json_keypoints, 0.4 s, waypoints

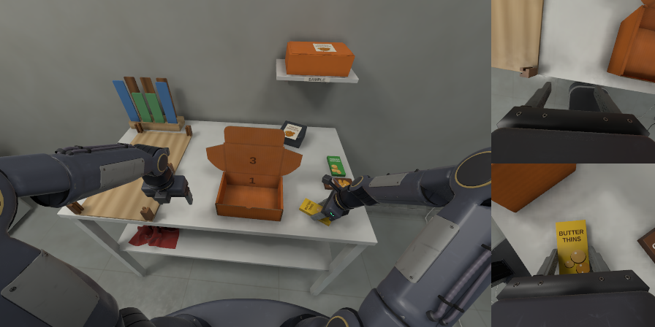R 468 -275 15, 25 34 -91, 81 -59 0, 57. L 429 225 142, 18 0 -98, -1 -100 0, 84. Base. Head 0 45. Camera 53 0 689, 71 0 -71, 0 -100 0
{"right": {"points": [438.1, -316.3, 123.8, 437.1, -252.5, 15.1, 499.2, -297.9, 15.1]}, "left": {"points": [407.6, 225.5, 260.3, 428.5, 173.1, 142.2, 429.1, 277.3, 142.1]}, "base": [0.0, 0.0, 0.000], "head": [0.000, 0.787]}

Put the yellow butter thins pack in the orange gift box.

{"right": {"points": [437.0, -319.0, 163.1, 436.8, -255.9, 54.5, 496.6, -299.6, 54.3]}, "left": {"points": [408.0, 225.3, 260.2, 428.9, 172.9, 142.2, 429.4, 277.1, 142.0]}, "head": [0.002, 0.787]}
